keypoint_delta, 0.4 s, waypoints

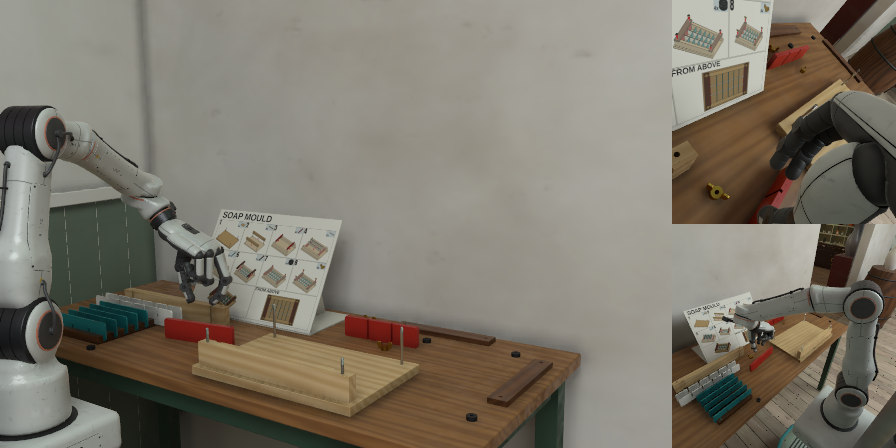R -327 450 1714, 1 100 -2, 97 -1 -24, 42, tips 22 34 177, 34 98 178, 9 98 178, -14 57 94, -30 55 84. Base. Camera 558, 0 16 99, 100 2 0

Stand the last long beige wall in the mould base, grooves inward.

R456506576495499474505500530t500500500m500500500r500500500l500500500 B500500500
